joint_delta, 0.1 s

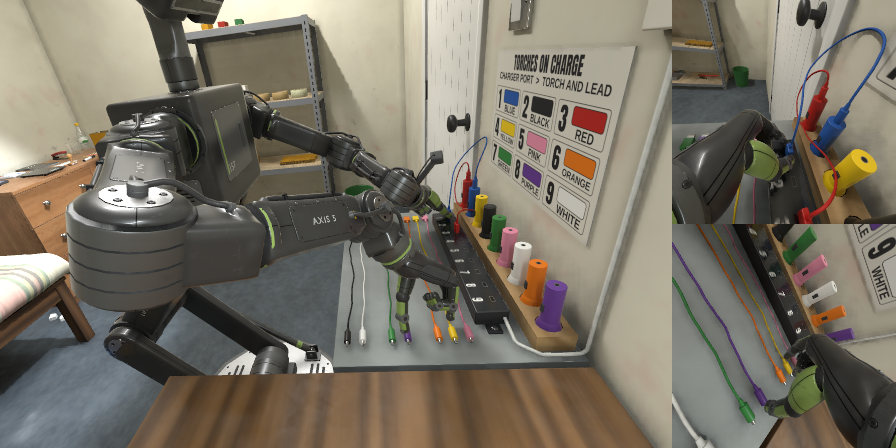R joints 85 64 -105 114 48 -54 39, 475 -290 830, 0 -26 -97, 92 38 -10, 49, tips 15 3 124, 15 90 125, 7 44 74, -10 40 66, -21 39 60. L joints 62 5 -81 74 11 -115 169, 586 87 846, 69 10 -72, 12 -99 -2, 4, tips 15 -35 123, 16 -64 127, 7 -45 63, -10 -43 56, -22 -42 51. Torso joints 382. Base. Camera 396 -733 1241, -11 89 -44, 99 7 -11

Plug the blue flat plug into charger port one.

R494516496494498519487499t500500500i500500500m500500500r500500499l500500500 L515530494561551494481506t500506500i500496499m500500502r500500500l500500501 B500500500
